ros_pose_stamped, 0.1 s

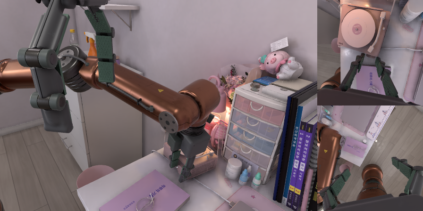R 694 -133 366, 0 0 -100, 0 -100 0, 138. L 835 101 44, -9 23 -97, 56 -79 -24, 41. Camera 812 -378 490, -8 89 -45, 99 11 3
right_pose: {position: {x: 0.6944, y: -0.1327, z: 0.3665}, orientation: {x: -1.000, y: 0.000, z: 0.001, w: 0.000}}
right_gripper: {position: 0.1380}
left_pose: {position: {x: 0.8352, y: 0.1008, z: 0.0436}, orientation: {x: -0.946, y: -0.299, z: 0.008, w: 0.122}}
left_gripper: {position: 0.0415}

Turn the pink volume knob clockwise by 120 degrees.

right_pose: {position: {x: 0.6945, y: -0.1326, z: 0.3665}, orientation: {x: -1.000, y: -0.001, z: 0.000, w: 0.000}}
left_pose: {position: {x: 0.8356, y: 0.1029, z: 0.0439}, orientation: {x: -0.950, y: -0.303, z: -0.010, w: 0.073}}
